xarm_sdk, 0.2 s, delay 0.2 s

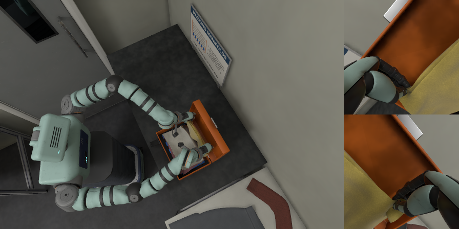R 747 -63 205, 16 5 -99, 92 35 17, 0, tips 12 37 104, 19 46 106, 4 45 106. L 683 106 205, 16 6 -98, -92 -35 -17, 0, tips 8 -40 101, 17 -44 104, 3 -53 104. Base. Camera 627 -246 1319, -3 33 -94, 99 -10 -7
right.set_servo_cartesian([747.4, -63.4, 204.8, 170.2, 0.4, 110.7])
right.set_gripper_position(0)
right.move_thumb(11.7, 37.5, 103.5)
right.move_index(18.5, 46.4, 105.6)
right.move_middle(3.7, 45.0, 105.6)
left.set_servo_cartesian([683.0, 105.7, 204.8, -170.1, -0.1, -68.9])
left.set_gripper_position(0)
left.move_thumb(8.0, -40.3, 100.9)
left.move_index(17.4, -44.3, 104.0)
left.move_middle(3.4, -53.3, 104.2)
base.move(0.0, 0.0, 0.0)

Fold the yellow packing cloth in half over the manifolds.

right.set_servo_cartesian([743.2, -64.7, 203.7, 170.2, 0.3, 110.7])
right.move_thumb(14.2, 48.4, 99.3)
right.move_index(16.9, 36.0, 101.5)
right.move_middle(4.1, 40.0, 103.3)
left.set_servo_cartesian([679.2, 103.8, 203.9, -170.1, -0.1, -68.9])
left.move_thumb(16.1, -58.5, 90.9)
left.move_index(16.7, -29.7, 96.3)
left.move_middle(3.6, -45.6, 101.1)
base.move(0.0, -0.1, 0.0)
